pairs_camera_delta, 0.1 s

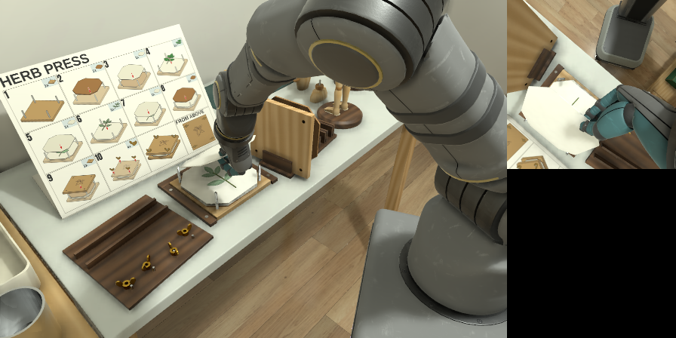R -56 -25 784, -47 -2 88, 40 89 23, 0, tips 13 34 104, 17 43 105, 4 43 105. Base. Camera 586, -2 -79 -61

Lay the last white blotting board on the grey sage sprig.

position x=-2 y=+25 z=+19 rotation rx=+0.1 ry=-0.5 rz=-1.0 thumb thumb_x=+1 thumb_y=+13 thumb_z=-5 index index_x=-1 index_y=-10 index_z=-5 middle middle_x=+0 middle_y=-5 middle_z=-2 | base forward=+0 left=+0 turn_left=+0.0
